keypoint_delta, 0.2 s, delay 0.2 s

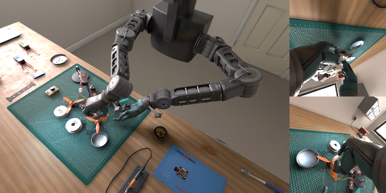R -193 649 391, -10 99 -1, -99 -10 -4, 10, tips 18 29 107, 18 65 108, 6 44 74, -10 40 66. L -101 628 407, -97 -18 -13, 20 -97 -11, 0, tips 33 -78 94, 29 -109 121, 5 -41 64, -10 -37 59. Base. Camera 1596, 4 78 62, 100 -5 0

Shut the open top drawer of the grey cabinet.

R500478502496499499505500499t500500500i500500500m500500500r500500500 L520493499500500500500500500t500500500i500500500m500500500r500500500
